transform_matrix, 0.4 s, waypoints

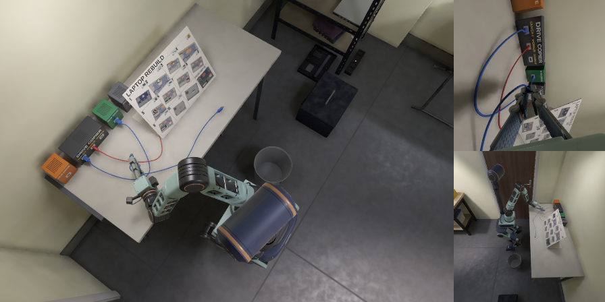R 542 102 86, 86 -44 -26, 33 8 94, 9. Base. Camera -42 269 1501, 18 -28 -94, -85 -53 0
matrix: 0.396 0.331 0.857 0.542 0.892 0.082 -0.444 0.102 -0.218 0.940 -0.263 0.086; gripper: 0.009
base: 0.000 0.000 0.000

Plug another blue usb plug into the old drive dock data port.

matrix: 0.023 0.157 0.987 0.571 0.997 0.071 -0.034 0.184 -0.076 0.985 -0.155 0.087; gripper: 0.000
